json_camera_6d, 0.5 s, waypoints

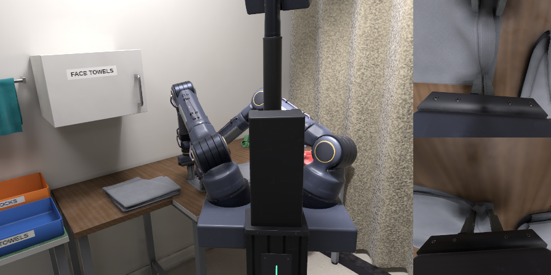R -6 230 1500, -12 83 55, -87 19 -46, 30. L -75 202 1614, 11 97 19, -86 19 -47, 3. Base. Camera 665, -6 -96 -28
{"right": {"position": [-0.006, 0.230, 1.500], "rotation": [0.484, 0.533, -0.693, -0.867, 0.186, -0.463], "gripper": 0.030}, "left": {"position": [-0.075, 0.202, 1.614], "rotation": [0.493, 0.116, -0.862, -0.863, 0.192, -0.468], "gripper": 0.003}, "base": [0.000, 0.000, 0.000]}

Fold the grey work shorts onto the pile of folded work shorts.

{"right": {"position": [-0.009, 0.217, 1.497], "rotation": [0.497, 0.424, -0.758, -0.866, 0.189, -0.462], "gripper": 0.062}, "left": {"position": [-0.077, 0.205, 1.615], "rotation": [0.475, -0.010, -0.880, -0.863, 0.192, -0.468], "gripper": 0.000}, "base": [0.000, 0.000, 0.000]}
